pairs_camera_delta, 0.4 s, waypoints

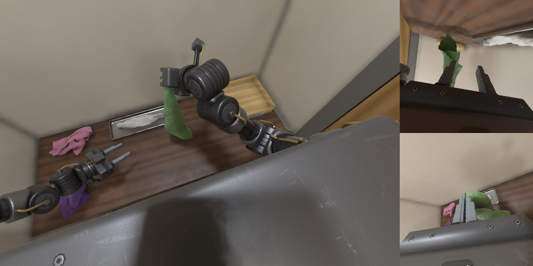R -101 -174 548, -57 -28 77, 82 -11 56, 2. L -313 72 717, 65 -44 62, -72 -62 31, 45. Base. Camera 819, 0 -46 -89

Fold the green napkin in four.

R: position x=-1 y=+1 z=+0 rotation rx=+8.0 ry=+4.7 rz=-12.9 grip=+1 | L: position x=+0 y=+0 z=+0
